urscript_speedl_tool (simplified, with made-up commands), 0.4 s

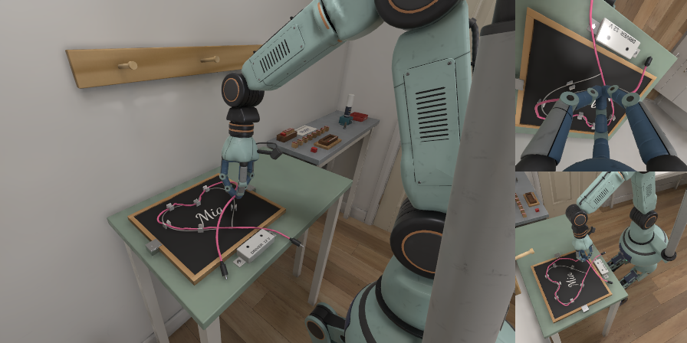R -38 368 527, -4 98 -19, -69 -16 -70, 0, tips 0 -5 147, 5 3 148, -10 6 148. Base. Camera 1271, 2 50 87, 100 -3 0

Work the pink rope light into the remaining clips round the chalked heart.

speedl(in_tool([0.008, -0.001, 0.048, 0.12, -0.04, -0.13]), a=5)
rq_move(188)
set_thumb([0.000, 0.000, 0.000])
set_index([0.000, 0.000, 0.000])
set_middle([0.000, 0.000, 0.000])
set_base([0.000, 0.000, 0.000])
